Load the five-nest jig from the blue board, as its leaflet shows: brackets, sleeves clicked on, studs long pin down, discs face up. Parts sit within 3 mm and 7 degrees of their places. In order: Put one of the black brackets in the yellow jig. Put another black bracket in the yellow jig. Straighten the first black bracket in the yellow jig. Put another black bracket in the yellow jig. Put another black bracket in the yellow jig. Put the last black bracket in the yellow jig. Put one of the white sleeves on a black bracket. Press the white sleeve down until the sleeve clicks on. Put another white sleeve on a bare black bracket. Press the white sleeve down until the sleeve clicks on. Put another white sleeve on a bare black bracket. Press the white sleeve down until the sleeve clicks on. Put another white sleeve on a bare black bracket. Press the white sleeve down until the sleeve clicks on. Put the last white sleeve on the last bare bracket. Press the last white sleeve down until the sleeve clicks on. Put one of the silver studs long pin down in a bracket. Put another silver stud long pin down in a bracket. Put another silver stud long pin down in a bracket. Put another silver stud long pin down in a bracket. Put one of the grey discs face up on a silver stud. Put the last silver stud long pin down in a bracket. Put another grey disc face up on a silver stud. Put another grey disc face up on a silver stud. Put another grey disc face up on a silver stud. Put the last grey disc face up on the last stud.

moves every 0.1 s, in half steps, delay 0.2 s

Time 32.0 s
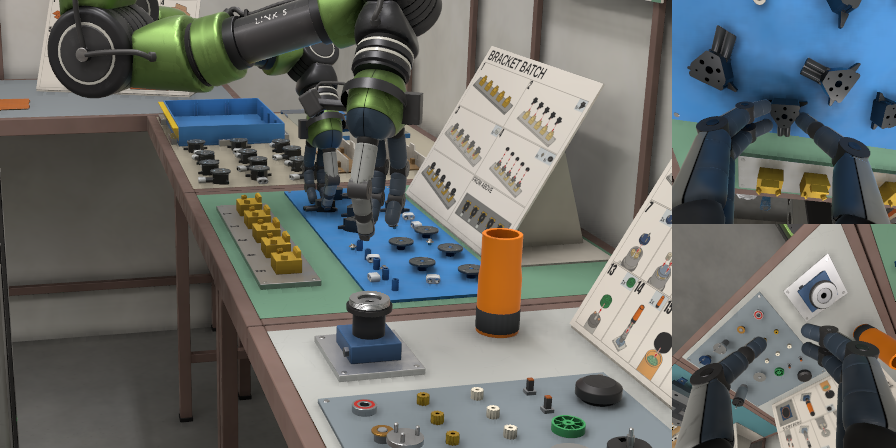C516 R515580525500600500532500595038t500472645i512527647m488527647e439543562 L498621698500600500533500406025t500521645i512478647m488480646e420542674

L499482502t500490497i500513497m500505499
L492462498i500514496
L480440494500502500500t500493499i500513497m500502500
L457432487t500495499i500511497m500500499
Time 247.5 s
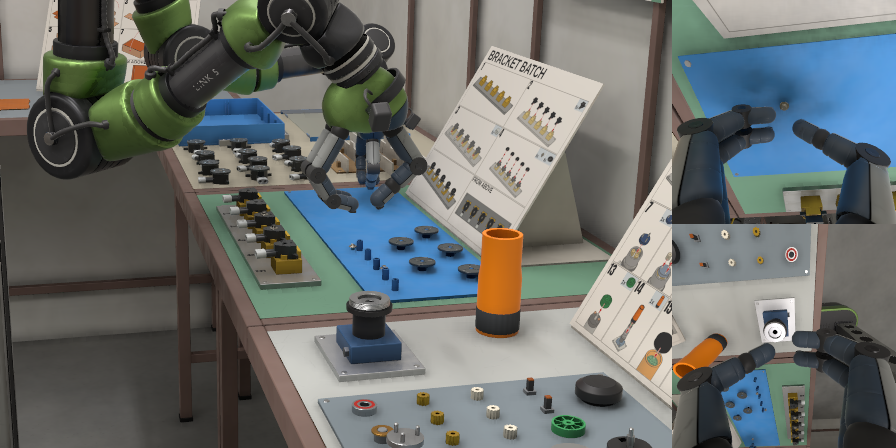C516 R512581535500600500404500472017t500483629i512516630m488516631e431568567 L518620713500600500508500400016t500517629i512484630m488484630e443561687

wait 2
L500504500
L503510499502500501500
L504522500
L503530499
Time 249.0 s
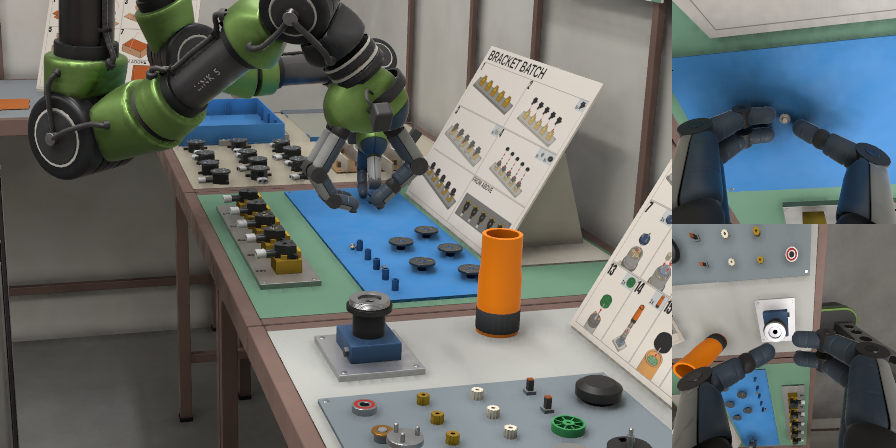C516 R512581535500600500404500472017t500483629i512516630m488516631e431568567 L519627713500600500508500400016t500517629i512484630m488484630e444561688

hold
hold
L499498497
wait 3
Lt500496500i500504500m500504500
Lt500495500i500505500
Lt500495500i500505500m500505500
Lt500495500i500505500m500505500
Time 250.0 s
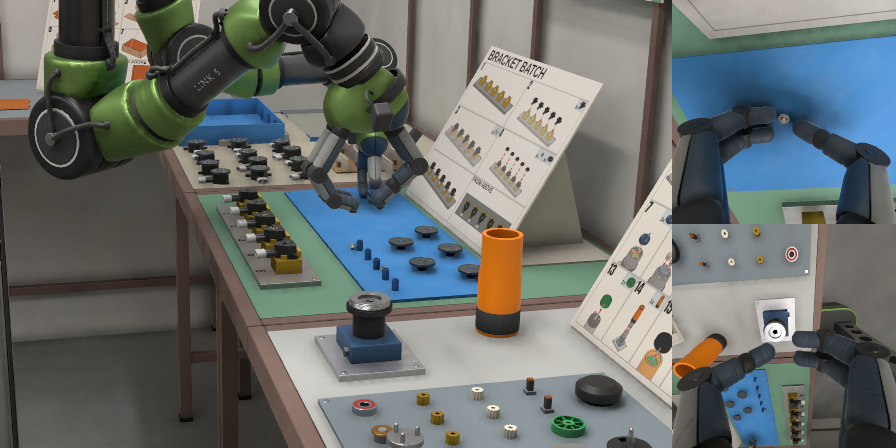C516 R512581535500600500404500472017t500483629i512516630m488516631e431568567 L519627713500600500508500400013t500515629i512485631m488485630e444561687

Lt500495500i500505500m500505500
Lt500495500i500505500m500505500
Lt500495500i500505500m500505500
Lt500499500i500501500m500500501
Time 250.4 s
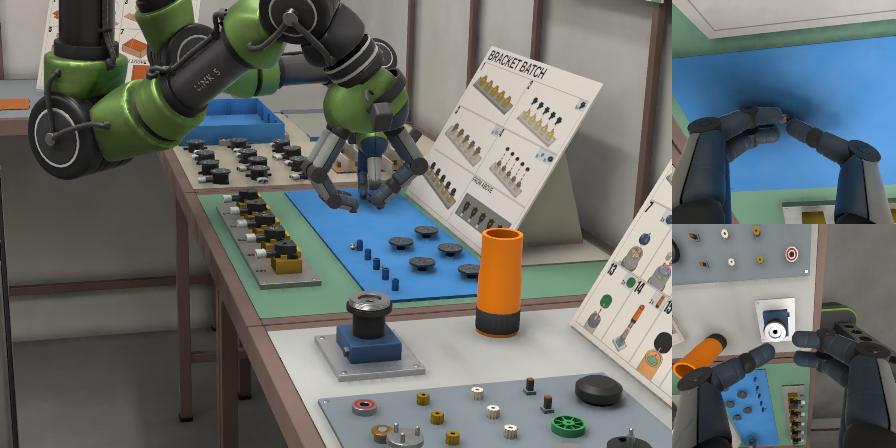C516 R512581535500600500404500472017t500483629i512516630m488516631e431568567 L519627713500600500508500400001t500509629i512491631m488491630e444561687

Lt500498498i500503498m500501499
R498500499 Lt500498498m500501499
hold
Lt500497499
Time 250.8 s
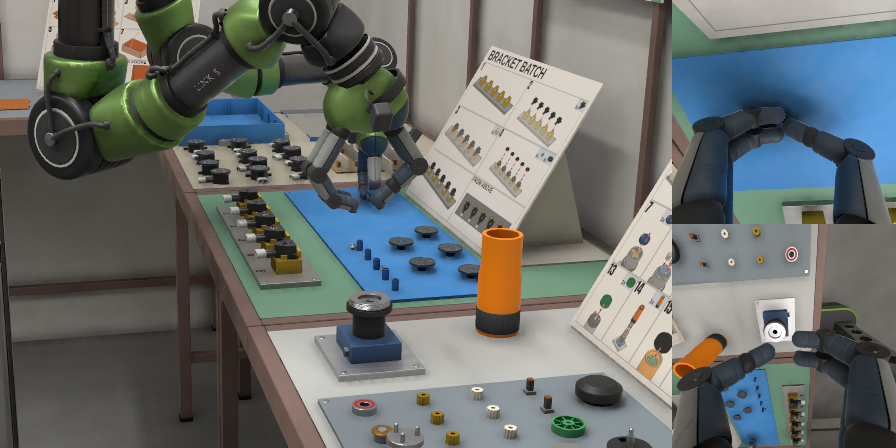C516 R512581535500600500404500472017t500483629i512516630m488516631e431568567 L519626713500600500508500400000t500507629i512492631m488493630e444561687

hold
hold
L496486498504500493500
L493468496506506483500
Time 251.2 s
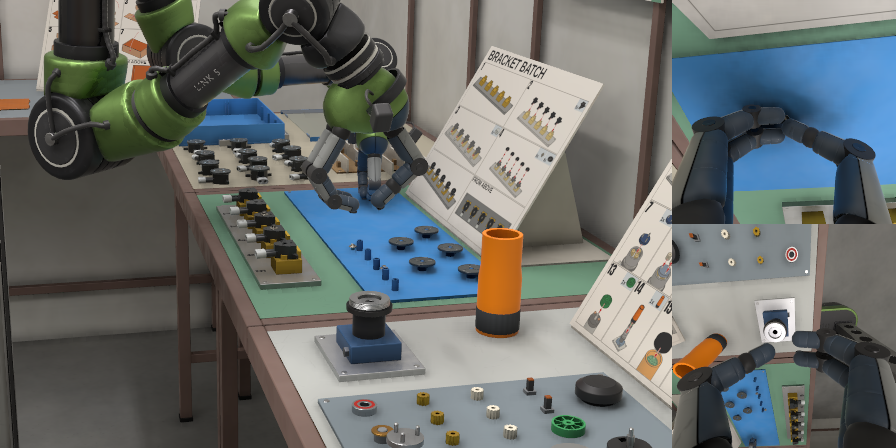C516 R512581535500600500404500472017t500483629i512516630m488516631e431568567 L519626713500600500508500400000t500507629i512492631m488494630e444561687

L483436494514520469500
L469408486524540458500
L450396479542566445500
L434402471557590437500
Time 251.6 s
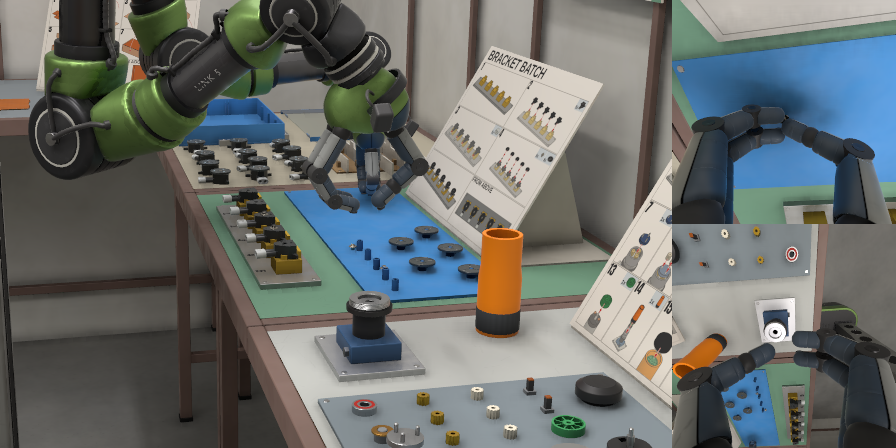C516 R512581535499600500404500472017t500483629i512516630m488516631e431568567 L518621713510599505503504400000t500506629i512492631m488494630e436564683

L421430466569606450500
L416456461575614469500
L416478461576616492500
L418490462574614509500
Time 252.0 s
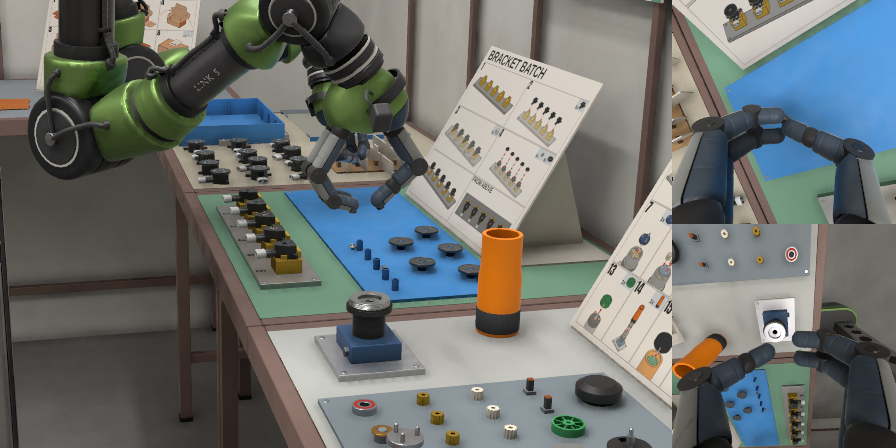C516 R512581535500600500404500472017t500483629i512516630m488516631e431568567 L509607709545587520464538415000t500506629i512492631m488494630e414568670

L417496464574612522500
L417498464572610530500
L419502465568610539500
L420504468560612549500
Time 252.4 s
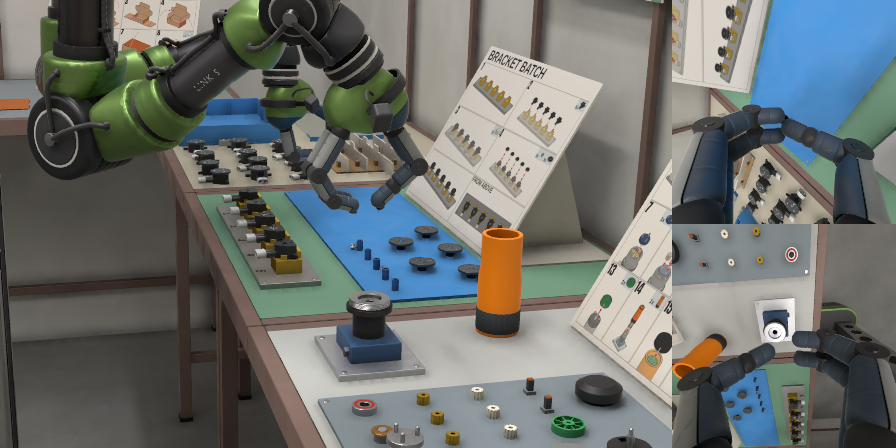C516 R512581535499600500404500472017t500483629i512516630m488516631e431568567 L497605703556580522425560473000t500506629i512492631m488494630e399567664

L422506469550616560500
L423508470539620568500
L424512468530622569500
L426514469522620567500
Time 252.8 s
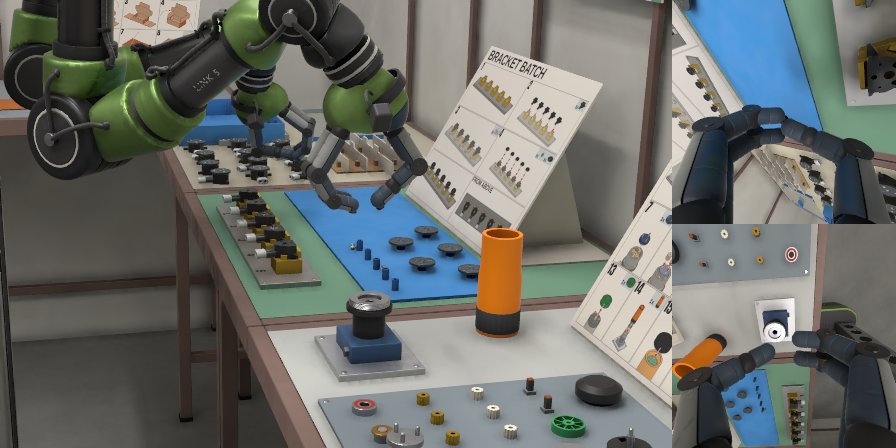C516 R512581535500600500404500472017t500483629i512516630m488516631e431568567 L484606698546587516417536542000t500506629i512492631m488494630e390566665

L432522474513608558500
L446528479504592549500
L462534487498564539500
L477532493494540529500
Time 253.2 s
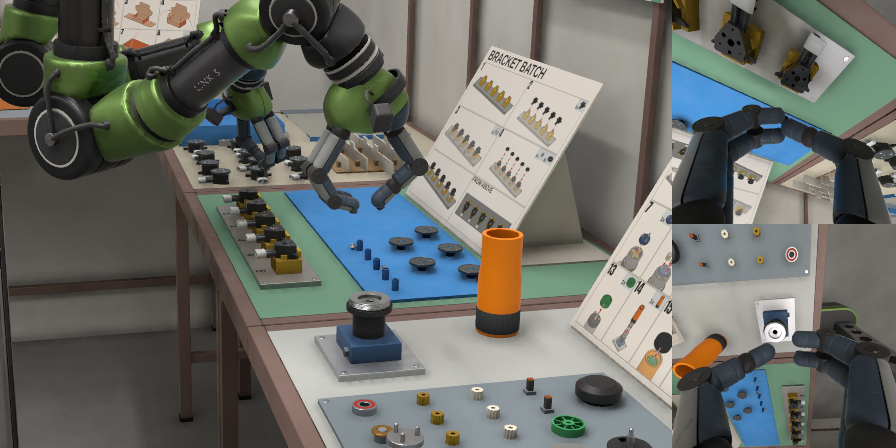C516 R512581535500600500404500472017t500483629i512516630m488516631e431568567 L473609693519598505453505588000t500506629i512492631m488494630e385565666

L490524497495520518500
hold
hold
hold
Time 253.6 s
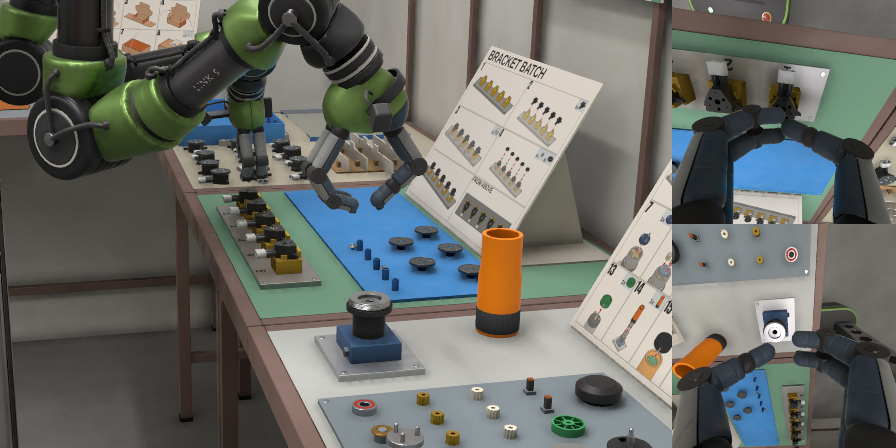C516 R512581535500600500404500472017t500483629i512516630m488516631e431568567 L469613691504600500474501596000t500506629i512492631m488494630e386565666

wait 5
L498500499
L496504498
L496508498
L496512498
